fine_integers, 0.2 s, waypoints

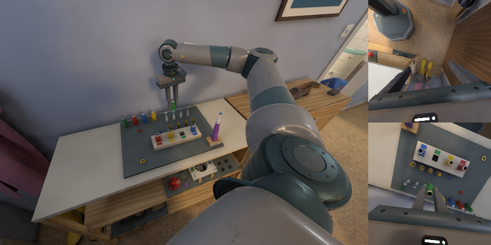R 579 -425 160, 1 -1 -100, 22 98 0, 24. L 471 480 257, 0 0 -100, 0 100 0, 128. Base. Head -44 44. Camera 114 -57 598, 51 -50 -70, -70 -72 0
57887,-42520,15988,3420,31121,-94,2401,47051,47969,25657,8,-31392,17,12800,0,0,0,-7695,7690

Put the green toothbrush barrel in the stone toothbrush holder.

52646,-39834,13212,286,31380,3,20,47058,47939,25669,10,-31408,12,12800,-4,-8,4,-7694,7689
